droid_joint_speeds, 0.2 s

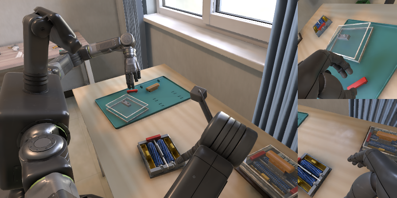R joints 101 87 -60 108 -62 80 -148, 445 -330 165, -32 54 -78, 95 15 -28, 96, tips 15 -12 123, 21 106 124, 4 106 125, -13 107 122, -28 104 102. L joints 98 65 -70 89 123 -95 -82, 493 323 54, 1 -1 -100, 33 95 -1, 28, tips 15 -25 124, 24 -68 125, 6 -69 125, -10 -40 66, -22 -40 59. Torso joints 91. Base. Camera 199 -673 600, 30 79 -53, 91 -41 -9

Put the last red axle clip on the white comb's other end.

[0.00, 0.00, 0.00, 0.00, 0.00, 0.00, 0.00, 0.00, 0.000, 0.000, 0.000, 0.000, 0.000, 0.000, 0.000, 0.000, 0.000, 0.000, 0.000, 0.000, 0.000, 0.000, 0.000, -0.04, -0.01, -0.01, -0.01, -0.03, 0.01, -0.04, 0.70, 0.000, 0.000, 0.000, 0.000, 0.000, 0.000, 0.000, 0.000, 0.000, 0.000, 0.000, 0.000, 0.000, 0.000, 0.000, 0.000, 0.000, 0.000, 0.00]
